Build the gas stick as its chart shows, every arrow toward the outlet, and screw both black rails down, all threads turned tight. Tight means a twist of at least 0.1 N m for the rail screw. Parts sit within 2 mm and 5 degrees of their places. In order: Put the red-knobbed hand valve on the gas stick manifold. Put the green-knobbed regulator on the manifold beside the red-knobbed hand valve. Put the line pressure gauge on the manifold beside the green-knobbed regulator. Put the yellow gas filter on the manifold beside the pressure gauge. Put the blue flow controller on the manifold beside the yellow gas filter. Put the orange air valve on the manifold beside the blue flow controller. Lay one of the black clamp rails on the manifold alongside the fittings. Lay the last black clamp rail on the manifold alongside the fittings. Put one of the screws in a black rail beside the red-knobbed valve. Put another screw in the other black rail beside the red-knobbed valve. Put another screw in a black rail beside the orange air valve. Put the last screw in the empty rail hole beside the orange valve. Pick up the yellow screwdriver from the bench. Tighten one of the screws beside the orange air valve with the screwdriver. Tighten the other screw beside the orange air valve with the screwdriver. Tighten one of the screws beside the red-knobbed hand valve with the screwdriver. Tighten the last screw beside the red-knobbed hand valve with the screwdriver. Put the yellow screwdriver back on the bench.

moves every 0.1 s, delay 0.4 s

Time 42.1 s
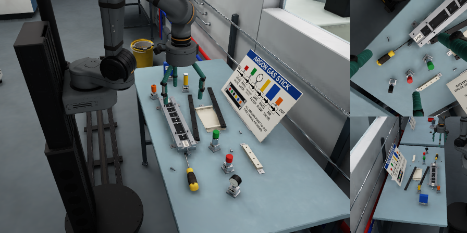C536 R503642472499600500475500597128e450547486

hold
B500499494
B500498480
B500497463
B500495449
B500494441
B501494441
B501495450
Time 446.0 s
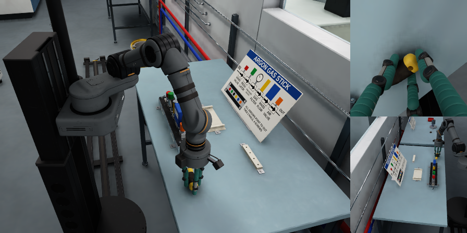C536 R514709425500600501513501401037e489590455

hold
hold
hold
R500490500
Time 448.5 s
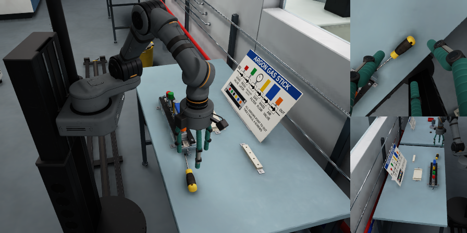C536 R514670425500600500513500401090e480569466

hold
hold
hold
hold
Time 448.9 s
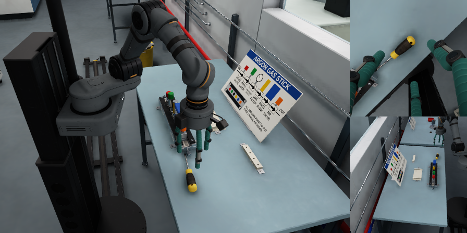C536 R514670425500600500513500401090e480569466

done
